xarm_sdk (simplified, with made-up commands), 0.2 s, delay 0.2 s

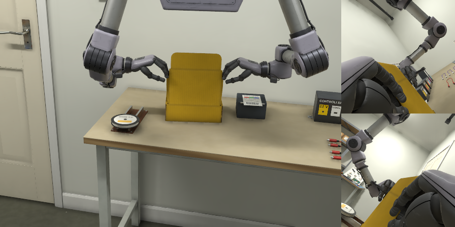R 235 -129 193, 0 77 -64, 2 64 77, 4, tips 15 37 124, 21 57 126, 5 54 124, -12 57 122, -31 59 109. L 233 121 191, 1 -77 -64, -3 64 -77, 4, tips 15 -36 124, 21 -58 125, 5 -54 124, -12 -57 121, -31 -59 110. Base. Camera -1486 42 777, 92 3 -40, 4 -100 3
right.set_servo_cartesian([235.4, -128.8, 192.6, 129.8, -1.1, 179.2])
right.set_gripper_position(33)
right.move_thumb(15.4, 37.0, 124.4)
right.move_index(21.3, 57.5, 125.6)
right.move_middle(5.0, 53.8, 123.7)
right.move_ring(-11.7, 57.1, 121.5)
right.move_little(-30.5, 58.7, 109.4)
left.set_servo_cartesian([233.1, 121.4, 191.4, -129.9, -0.8, -178.5])
left.set_gripper_position(39)
left.move_thumb(15.3, -36.2, 124.5)
left.move_index(21.4, -57.6, 125.0)
left.move_middle(5.0, -53.8, 123.9)
left.move_ring(-11.7, -57.3, 121.4)
left.move_little(-30.5, -58.8, 109.7)
base.move(0.0, 0.0, 0.0)

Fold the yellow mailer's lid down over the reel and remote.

right.set_servo_cartesian([239.4, -118.2, 191.6, 129.9, -2.6, 179.9])
right.set_gripper_position(63)
right.move_thumb(15.3, 36.6, 124.8)
right.move_index(21.3, 57.0, 125.8)
right.move_middle(5.0, 61.0, 126.9)
right.move_ring(-11.6, 60.3, 122.4)
right.move_little(-30.6, 59.2, 109.4)
left.set_servo_cartesian([233.8, 109.2, 190.6, -129.6, -2.5, -178.0])
left.set_gripper_position(67)
left.move_thumb(15.3, -36.6, 124.3)
left.move_index(21.3, -57.8, 125.1)
left.move_middle(5.0, -60.7, 126.5)
left.move_ring(-11.6, -59.7, 122.2)
left.move_little(-30.8, -59.5, 109.7)
base.move(0.1, 0.2, 0.0)
